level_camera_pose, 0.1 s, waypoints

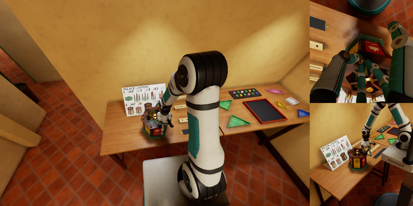R 67 780 451, 1 100 0, -89 0 46, 10, tips 0 -13 145, 89 -29 145, 8 11 146, -7 11 146, -90 -29 145. Base. Camera 1816, 0 76 65, 100 0 0
R517695363501600500411500546010t500500500i500500500m500500500r500500500l500500500 B500500500

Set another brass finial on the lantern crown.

R517696363500600501411500546000t500522485m488483487r513482486 B500501500
